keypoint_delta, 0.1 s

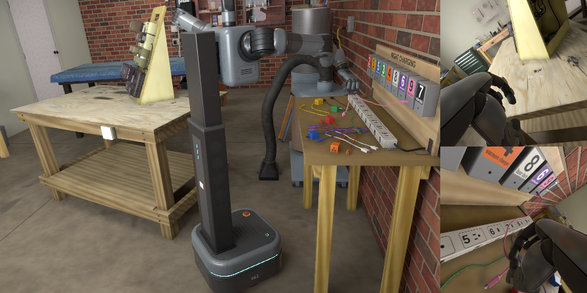R 644 450 1623, -9 99 -12, 31 -9 -94, 0, tips 17 37 108, 24 49 109, 6 45 64, -14 43 56. L -70 377 2051, -12 98 13, 98 14 -16, 14, tips 17 -25 108, 26 -67 109, 6 -44 75, -13 -40 66. Base. Camera 1438, -3 39 92, 100 8 0

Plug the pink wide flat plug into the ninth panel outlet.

R496518487500500499500500499t501509495i499490493m500500500r500500500 L500500500496499500504500499t500500500i500500500m500499500r500500500 B500500500
